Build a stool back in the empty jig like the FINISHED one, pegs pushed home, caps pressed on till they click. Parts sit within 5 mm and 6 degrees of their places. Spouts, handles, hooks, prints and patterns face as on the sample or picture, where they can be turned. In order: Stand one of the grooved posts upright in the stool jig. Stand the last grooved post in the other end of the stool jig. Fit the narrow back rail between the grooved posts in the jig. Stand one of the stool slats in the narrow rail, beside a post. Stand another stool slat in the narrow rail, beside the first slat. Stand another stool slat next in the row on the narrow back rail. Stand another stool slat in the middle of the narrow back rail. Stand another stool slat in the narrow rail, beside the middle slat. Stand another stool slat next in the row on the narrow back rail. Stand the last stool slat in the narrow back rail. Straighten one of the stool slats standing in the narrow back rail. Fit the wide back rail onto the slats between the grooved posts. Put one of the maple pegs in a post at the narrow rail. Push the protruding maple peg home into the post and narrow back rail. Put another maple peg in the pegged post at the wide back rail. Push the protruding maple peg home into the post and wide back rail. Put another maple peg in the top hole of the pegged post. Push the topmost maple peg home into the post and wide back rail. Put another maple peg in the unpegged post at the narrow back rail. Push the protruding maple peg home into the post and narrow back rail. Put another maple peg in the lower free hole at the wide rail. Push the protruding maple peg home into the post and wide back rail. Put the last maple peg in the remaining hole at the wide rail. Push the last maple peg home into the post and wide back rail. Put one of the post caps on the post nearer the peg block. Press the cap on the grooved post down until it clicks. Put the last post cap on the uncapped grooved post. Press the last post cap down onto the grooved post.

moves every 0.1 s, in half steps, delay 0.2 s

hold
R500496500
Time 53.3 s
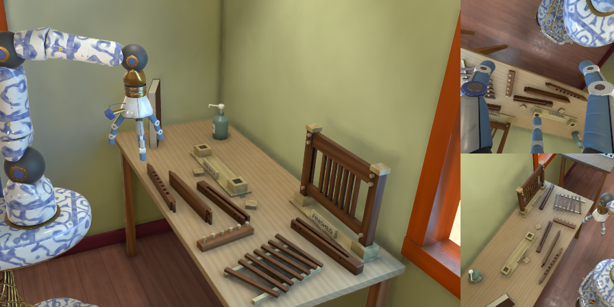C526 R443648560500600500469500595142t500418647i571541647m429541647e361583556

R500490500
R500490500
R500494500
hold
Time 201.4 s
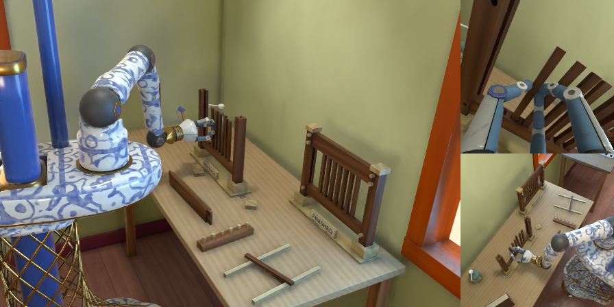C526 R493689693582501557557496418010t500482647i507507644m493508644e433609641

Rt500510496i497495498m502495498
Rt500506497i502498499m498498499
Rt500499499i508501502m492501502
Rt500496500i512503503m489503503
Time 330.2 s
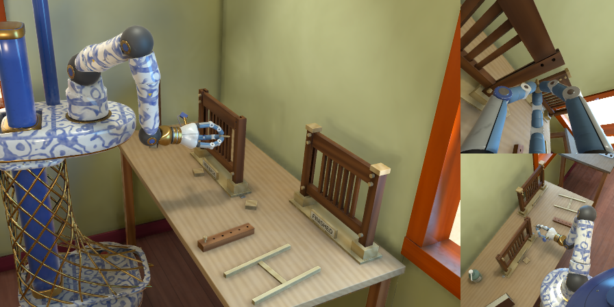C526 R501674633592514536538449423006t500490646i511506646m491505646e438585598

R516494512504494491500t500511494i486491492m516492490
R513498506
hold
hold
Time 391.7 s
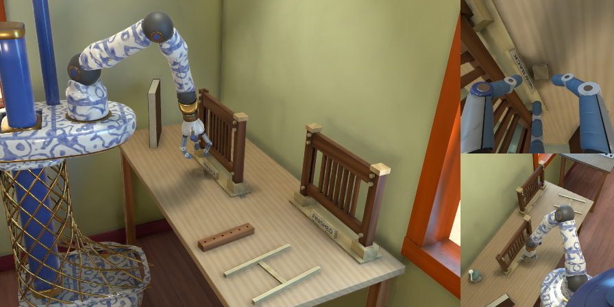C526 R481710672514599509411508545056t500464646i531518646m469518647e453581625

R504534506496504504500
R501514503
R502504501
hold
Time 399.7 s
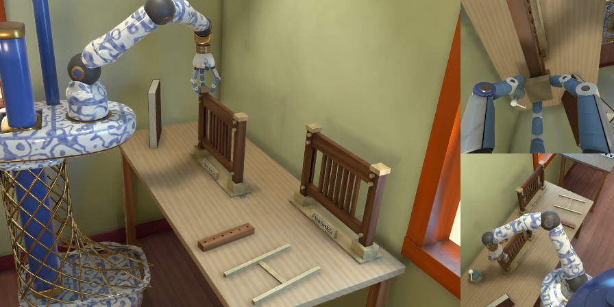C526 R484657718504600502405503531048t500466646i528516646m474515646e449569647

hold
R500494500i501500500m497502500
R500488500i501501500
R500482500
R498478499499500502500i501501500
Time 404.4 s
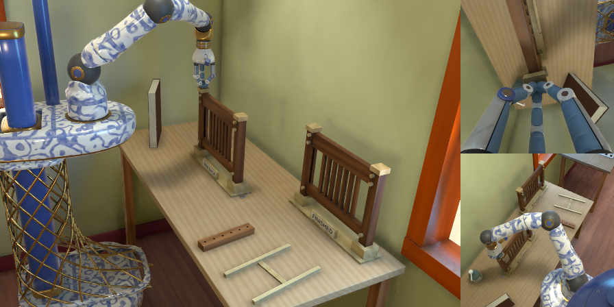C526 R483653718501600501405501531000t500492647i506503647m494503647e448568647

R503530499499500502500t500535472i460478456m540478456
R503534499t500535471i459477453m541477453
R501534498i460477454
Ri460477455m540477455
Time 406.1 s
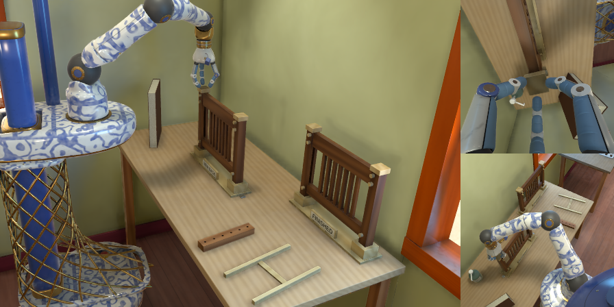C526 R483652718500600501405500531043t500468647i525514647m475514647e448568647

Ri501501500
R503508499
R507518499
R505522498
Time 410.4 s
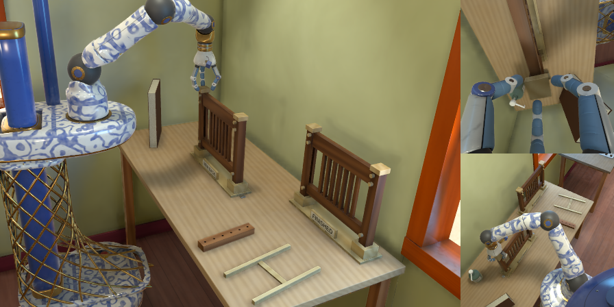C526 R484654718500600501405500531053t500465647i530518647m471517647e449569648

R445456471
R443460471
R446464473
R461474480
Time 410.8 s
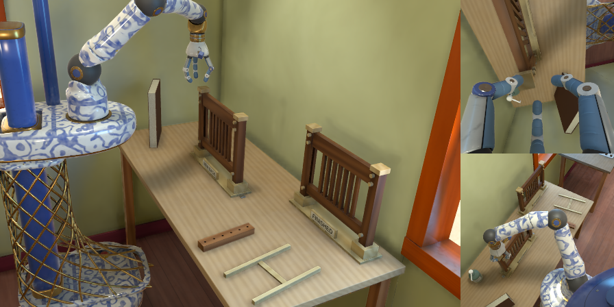C526 R476644713501600501405501531053t500465647i530518647m470517647e441561642

R477484488
R492492494
R496496498
hold
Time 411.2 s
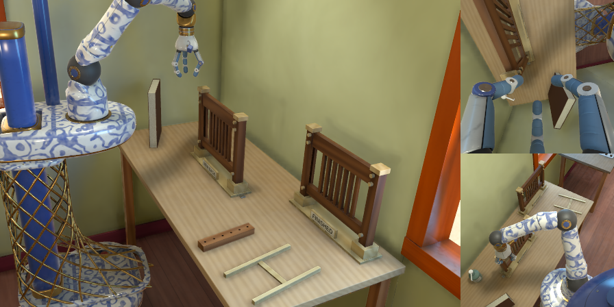C526 R467638709501600501405501531053t500465647i530518647m470517647e433554638

hold
hold
hold
hold
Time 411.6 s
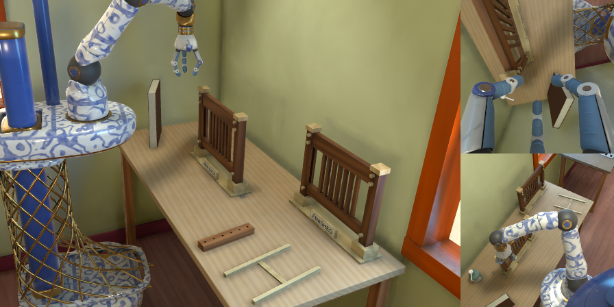C526 R466638709501600501405500531053t500465647i530518647m470517647e432554637

hold
hold
hold
hold
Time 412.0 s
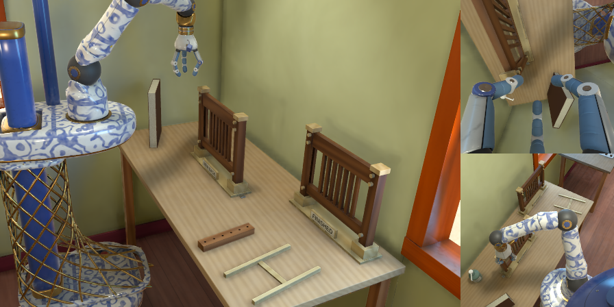C526 R466638709500600501405500531053t500465647i530518647m470517647e432554637

done
